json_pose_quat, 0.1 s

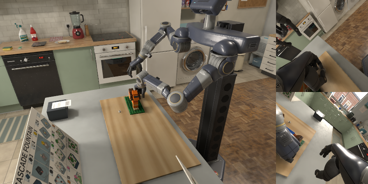R 402 -300 132, 0 0 -100, 100 -8 0, 51, tips 15 14 124, 24 80 126, 6 79 125, -10 40 66, -21 39 59. L 393 -169 13, 0 0 -100, 16 99 0, 0, tips 18 -34 106, 19 -54 108, 7 -44 74, -10 -40 66, -22 -39 59. Base. Camera 767 972 699, -25 -84 -47, -95 30 -3
{"right": {"position": [0.402, -0.300, 0.132], "rotation": [0.000, -0.734, -0.679, 0.002], "gripper": 0.051, "thumb": [0.015, 0.014, 0.124], "index": [0.024, 0.080, 0.126], "middle": [0.006, 0.079, 0.125], "ring": [-0.010, 0.040, 0.066], "little": [-0.021, 0.039, 0.059]}, "left": {"position": [0.393, -0.169, 0.013], "rotation": [0.001, 0.081, 0.997, -0.001], "gripper": 0.000, "thumb": [0.018, -0.034, 0.106], "index": [0.019, -0.054, 0.108], "middle": [0.007, -0.044, 0.074], "ring": [-0.010, -0.040, 0.066], "little": [-0.022, -0.039, 0.059]}, "base": [0.000, 0.000, 0.000]}

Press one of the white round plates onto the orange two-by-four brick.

{"right": {"thumb": [0.015, 0.013, 0.124], "middle": [0.006, 0.080, 0.125], "ring": [-0.010, 0.040, 0.065]}, "left": {"thumb": [0.019, -0.040, 0.103], "index": [0.020, -0.049, 0.105], "middle": [0.007, -0.044, 0.071], "ring": [-0.010, -0.040, 0.063], "little": [-0.021, -0.039, 0.057]}}
